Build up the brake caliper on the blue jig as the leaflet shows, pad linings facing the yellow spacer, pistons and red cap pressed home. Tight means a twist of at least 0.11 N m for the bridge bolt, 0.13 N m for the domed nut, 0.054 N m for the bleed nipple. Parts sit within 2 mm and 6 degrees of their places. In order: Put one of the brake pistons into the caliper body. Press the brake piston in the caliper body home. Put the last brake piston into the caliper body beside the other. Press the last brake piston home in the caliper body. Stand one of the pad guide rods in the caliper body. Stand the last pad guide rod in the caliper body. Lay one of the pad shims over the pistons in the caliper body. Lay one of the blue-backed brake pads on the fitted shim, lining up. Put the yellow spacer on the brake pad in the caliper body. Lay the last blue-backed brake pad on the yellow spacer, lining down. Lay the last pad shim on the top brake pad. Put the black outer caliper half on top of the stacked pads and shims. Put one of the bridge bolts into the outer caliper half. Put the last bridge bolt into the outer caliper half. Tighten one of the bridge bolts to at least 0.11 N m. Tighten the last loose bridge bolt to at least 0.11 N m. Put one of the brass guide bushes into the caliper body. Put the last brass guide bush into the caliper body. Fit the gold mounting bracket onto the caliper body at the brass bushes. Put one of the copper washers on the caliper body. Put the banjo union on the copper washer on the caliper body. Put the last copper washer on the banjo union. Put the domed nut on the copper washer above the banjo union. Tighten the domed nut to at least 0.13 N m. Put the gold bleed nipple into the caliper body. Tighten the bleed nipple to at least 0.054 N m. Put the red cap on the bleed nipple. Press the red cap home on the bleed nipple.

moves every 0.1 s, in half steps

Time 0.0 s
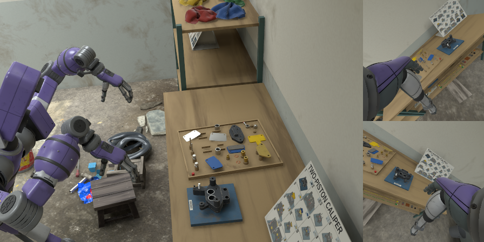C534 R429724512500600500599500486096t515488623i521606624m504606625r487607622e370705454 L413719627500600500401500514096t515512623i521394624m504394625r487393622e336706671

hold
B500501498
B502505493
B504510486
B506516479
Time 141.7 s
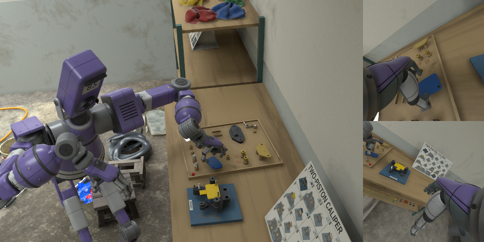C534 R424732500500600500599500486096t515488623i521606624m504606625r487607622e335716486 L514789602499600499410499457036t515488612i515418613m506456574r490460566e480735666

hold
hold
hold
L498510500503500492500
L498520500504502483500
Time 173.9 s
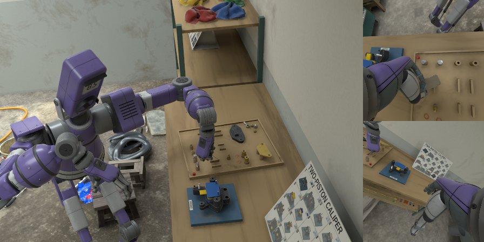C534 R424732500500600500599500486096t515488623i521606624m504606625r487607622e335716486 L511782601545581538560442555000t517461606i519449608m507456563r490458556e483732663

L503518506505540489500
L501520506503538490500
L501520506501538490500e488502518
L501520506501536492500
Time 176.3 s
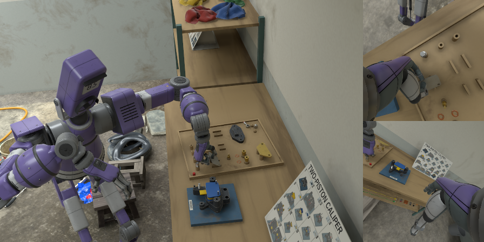C534 R424732500500600500599500486096t515488623i521606624m504606625r487607622e335716486 L512790603565575514571434522000t518461606i520449608m507455563r490457556e479733667

L502502500496502517500t500502500i499498500
L504502502494502521500t500503500i499497500
L502504502495504523500t500503500i499497500
L500504502497504523500t500509500i499490499m500502503r500501504
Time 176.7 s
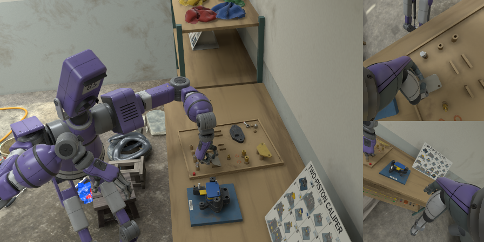C534 R424732500500600500599500486096t515488623i521606624m504606625r487607622e335716486 L512791603554583511580445523000t518464606i519446608m507455563r490457556e480733667

L502502502496504521500t499513501i498485499m500501503r500502506
L502502502496504521500t499516501i498482499m500502507r500503507
L502504502497504523500t498517506i498482502m500501507r500501505
L502504502497504523500t497513506i498486505m500500506r500501504
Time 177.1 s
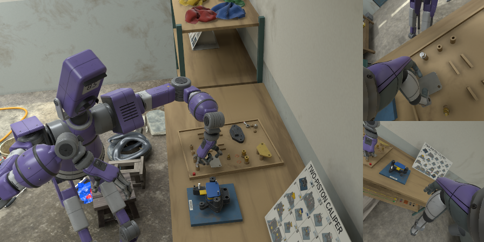C534 R424732500500600500599500486096t515488623i521606624m504606625r487607622e335716486 L512792603541591507588458522024t517481608i516427608m507457569r490460563e481733665

L502504502497504523500t498508504m500499504
L502504504496504521500t499503501m500499503
L502504502496504521500r500500501
L502506502497504523500
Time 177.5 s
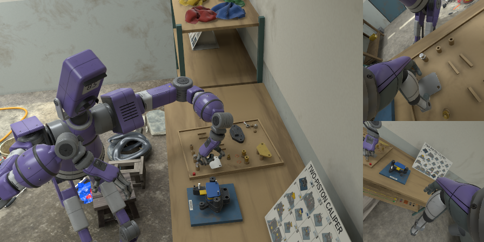C534 R424732500500600500599500486096t515488623i521606624m504606625r487607622e335716486 L512793603526596503594473520036t515489612i515418612m507456574r490460566e483731662

L504506502499504522500
L504504502499504522500
L502504502497504523500
L502506502496504521500
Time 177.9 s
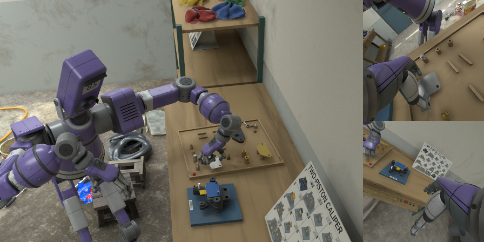C534 R424732500500600500599500486096t515488623i521606624m504606625r487607622e335716486 L512794603510599501598490517036t515488612i515418612m507456574r490460566e486730657

L502506502498504520500
hold
hold
hold
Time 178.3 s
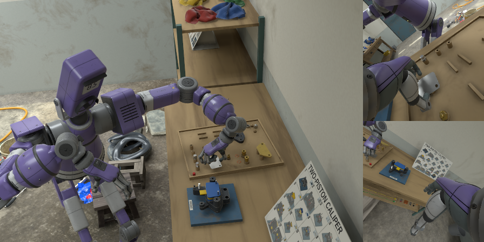C534 R424732500500600500599500486096t515488623i521606624m504606625r487607622e335716486 L512794604501600500599499516037t515489612i515418612m507456574r490460566e488728654

L504502502500498502500t500499500i500501500
L508502503500496502500t500498499i500501499
L508504503t500498498
L504508502500498500500
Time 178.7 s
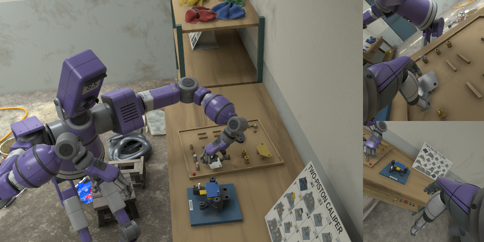C534 R424732500500600500599500486096t515488623i521606624m504606625r487607622e335716486 L513795604500600500598500517034t515487610i515419612m507456574r490460566e489728653

Lt500500499
L500506500
hold
hold
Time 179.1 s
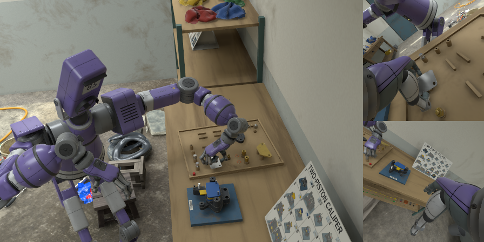C534 R424732500500600500599500486096t515488623i521606624m504606625r487607622e335716486 L513796604500600500598500518034t515487610i515419612m507456574r490460566e489728653

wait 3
Lt501495497i501505496
hold
Lt501496497
Lt500499500i500500501
Lt500498501i500503502m500500497r500499498
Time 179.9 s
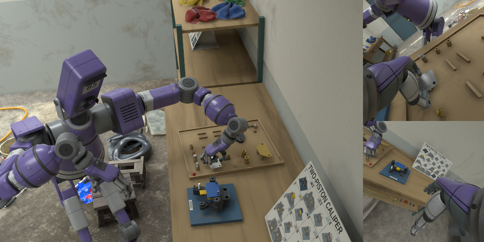C534 R424732500500600500599500486096t515488623i521606624m504606625r487607622e335716486 L513796604501600500598500518030t516483607i516422609m507456574r490460566e489728653

Li500503501r500500497
L500498500t501496499i501505497m500500497
L502492500m500500497r500500497
L502482500m500500497r500500497
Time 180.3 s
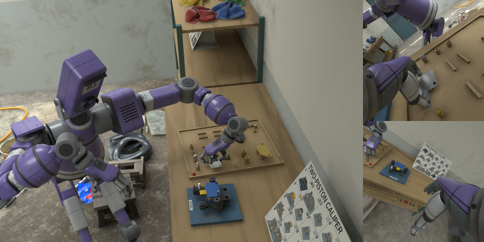C534 R424732500500600500599500486096t515488623i521606624m504606625r487607622e335716486 L514795604500600500598500518029t516483607i516423608m507456570r490460562e489728653

L500470500t500496499m500500497
L500470500t499495498m500500497r500500497
L500478500i500504499m500500497
L500488500
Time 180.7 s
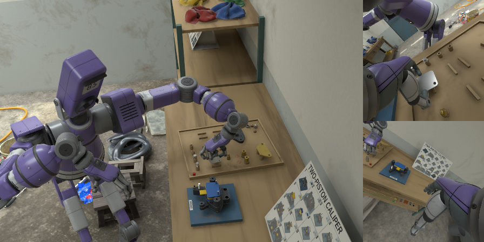C534 R424732500500600500599500486096t515488623i521606624m504606625r487607622e335716486 L514789604501600500598499518028t516482607i516422608m507456566r490460559e488728654

Lt501496499m500500497r500499498
L500498500
hold
Lt500496499m500499498r500499498
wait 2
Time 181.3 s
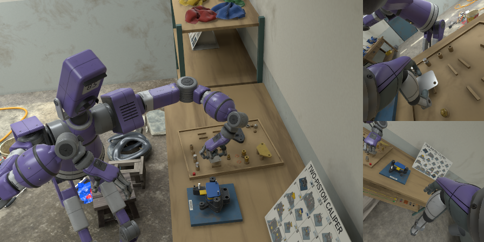C534 R424732500500600500599500486096t515488623i521606624m504606625r487607622e335716486 L514789604500600500598500518028t516482607i516422608m507455563r490458556e488728654

L499484492t500494499i501507498r500499500
L498468482502500502500
L497464458504502502500t500493498i501508498
L497470436504504502500
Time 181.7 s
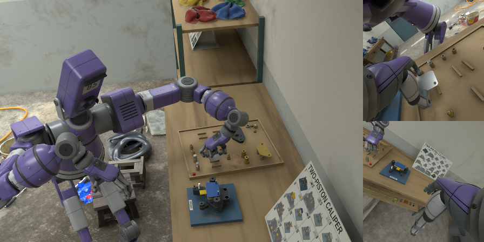C534 R424732500500600500599500486096t515488623i521606624m504606625r487607622e335716486 L513784600500600501598500518028t516482607i516423608m507455563r490457556e489726652

L494470412506506501500
L493468402506508501500e530472414
L492466394508508501500
L492466392508506501500
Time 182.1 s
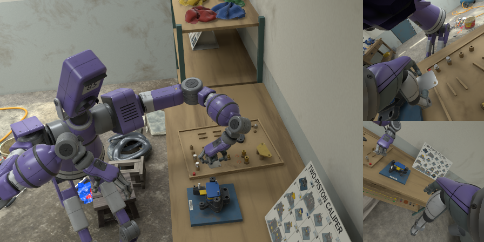C534 R424732500500600500599500486096t515488623i521606624m504606625r487607622e335716486 L512778581499600506599500512028t517482607i516423608m507455563r490457556e495720635

L493464390506506501500
L494466394506508501500
L492468396506508501500
L492470400506506499500
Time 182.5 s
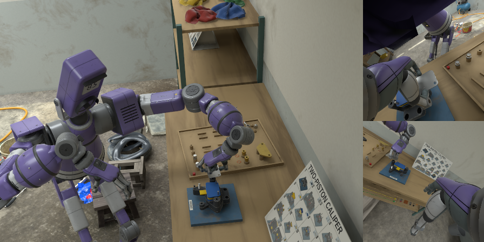C534 R424732500500600500599500486096t515488623i521606624m504606625r487607622e335716486 L510770559498599512600501507028t517482607i516422608m507455563r490457556e496715610

L494480412506506499500
L496496430506504499500
L497516456504502500500
L499528476
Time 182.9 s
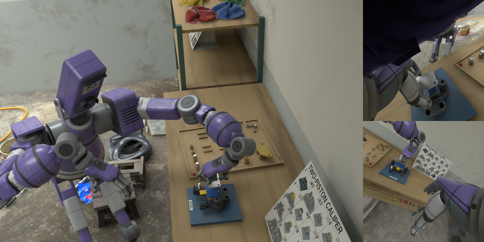C534 R424732499500600500599500486096t515488623i521606624m504606625r487607622e335716486 L509769544498599516600501504028t517482607i516422608m507455563r490457556e492716591

L501524492
L500514498
hold
hold
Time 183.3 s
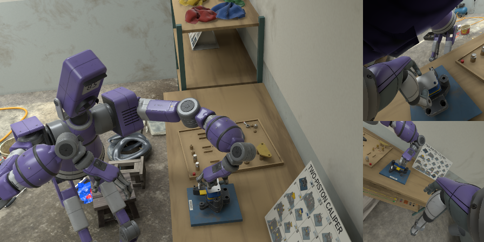C534 R424732500500600500599500486096t515488623i521606624m504606625r487607622e335716486 L509773543499599516600501504028t517482607i516422608m507455563r490457556e492718590

hold
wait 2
L500502502500502500500
L500506502
L500508502500502500500
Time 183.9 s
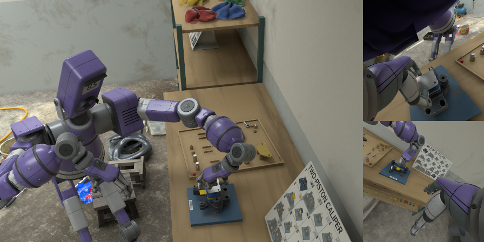C534 R424732500500600500599500486096t515488623i521606624m504606625r487607622e335716486 L509773543499599516600501504028t517482607i516422608m507455563r490457556e492718590

L500508500
L500506500
L500506500
hold
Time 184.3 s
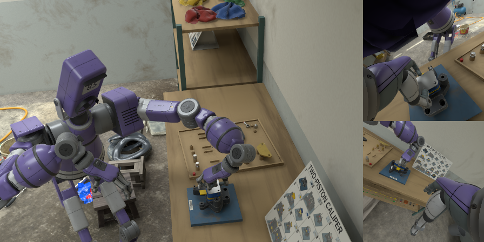C534 R424732500500600500599500486096t515488623i521606624m504606625r487607622e335716486 L509774543499599516600501503028t517482607i516422608m507455563r490457556e492719590

L500504500
hold
hold
L500498500
L500492500
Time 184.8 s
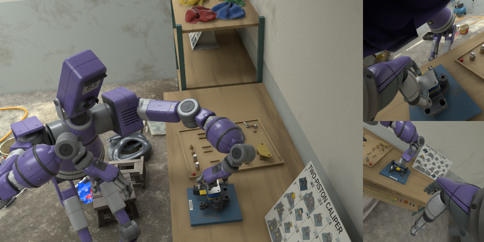C534 R424732500500600500599500486096t515488623i521606624m504606625r487607622e335716486 L509774543499599516600500503028t517482607i516422608m507455563r490457556e492719590

L500490500
L500492500
hold
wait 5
L500502500498500500500
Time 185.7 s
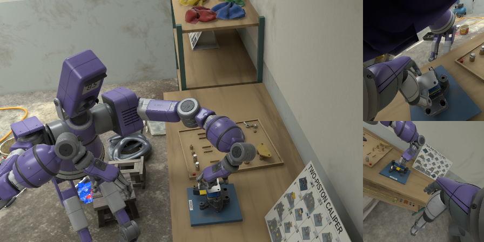C534 R424732500500600500599500486096t515488623i521606624m504606625r487607622e335716486 L509773543499599516600501503028t517482607i516422608m507455563r490457556e492718590

L500504500
L500506500
L500508498
L500508498
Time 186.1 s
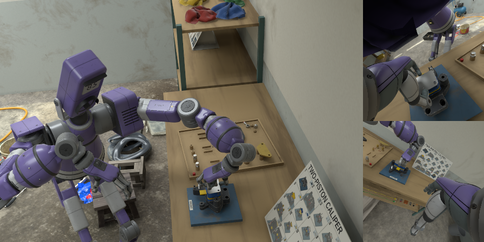C534 R424732500500600500599500486096t515488623i521606624m504606625r487607622e335716486 L509774543499599515600501503028t517482607i516422608m507455563r490457556e492719590

L500504500
hold
hold
hold
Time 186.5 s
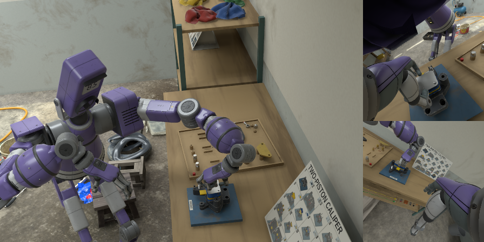C534 R424732500500600500599500486096t515488623i521606624m504606625r487607622e335716486 L509775543499599515600501503028t517482607i516422608m507455563r490457556e492719590

L500512500
L500520500
L500518500
hold
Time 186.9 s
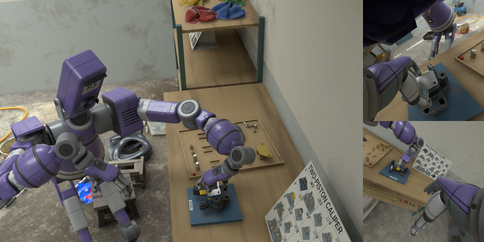C534 R424732500500600500599500486096t515488623i521606624m504606625r487607622e335716486 L509777543499599515600501503028t517482607i516422608m507455563r490457556e492720590

hold
hold
Lt500494499i501508498m500500501
L500500500500502502500t499499502i500503501m500501505r500502504
L500500500500500502500t499504504i500498504m500502508r500501506
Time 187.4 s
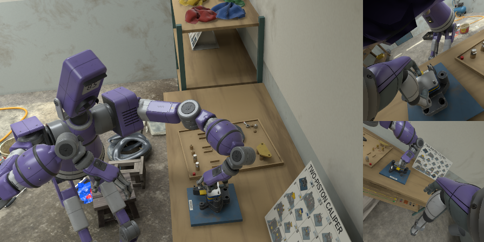C534 R424732500500600500599500486096t515488623i521606624m504606625r487607622e335716486 L509777543498599515600501503028t516482607i516423608m507455564r490457557e492720589

L500498500500498500500t499506505i499496505m500500506r500502509
L500490500t499507504i499495504m500500506
L500480500t499504502i499494503m500500505r500501504
L500464500i500498500
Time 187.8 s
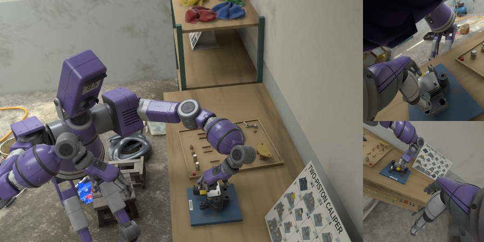C534 R424732500500600500599500486096t515488623i521606624m504606625r487607622e335716486 L509775543498599515600501503036t515488612i515418613m507456572r490460566e492719590

L500458500t500500499i500500499
L500468500
hold
hold
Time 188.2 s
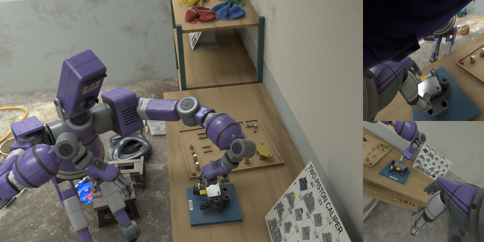C534 R424732500500600500599500486096t515488623i521606624m504606625r487607622e335716486 L509769543498599515600501504036t515488611i515418612m507457574r490460566e492717590

hold
Lt500500501i500499502m500500501
Lt501504506i501494507m499499511
Lt502512511i503485512m498489532
Lt501519511i507480510m499460547
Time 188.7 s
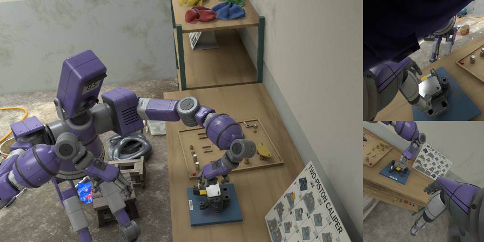C534 R424732500500600500599500486096t515488623i521606624m504606625r487607622e335716486 L509769543498599515600501504044t516493617i516411620m506456587r490460566e492717590

Lt499519506i506484505m500440539
Lt499513501i506493500m501452519
Lt499506499i503498500m502470503
hold
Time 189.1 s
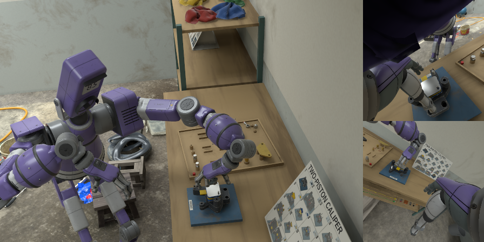C534 R424732500500600500599500486096t515488623i521606624m504606625r487607622e335716486 L509770543498599515600501504096t515512623i523395624m506399625r490460566e492717590

hold
L503486506500496500500t500495501i500509501m500509500
L506476513500490500500t500489502i500512501m500512500
L510482531498476500500t500485501i500511500m500512500
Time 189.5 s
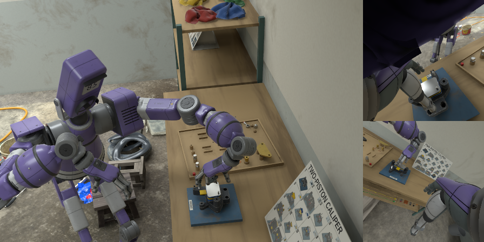C534 R424732500500600500599500486096t515488623i521606624m504606625r487607622e335716486 L510767544498599515600501507090t515508624i523403626m506402625r490460566e492715592

L513498545498464500500t500495501i500498500m500499500
L521506562498450500500t500493500i501500500m500501500r500500499
L525510574498440498500t499499500i500503500m500504500r500500501
L525512578498438498500i500503500m500505500r500500501
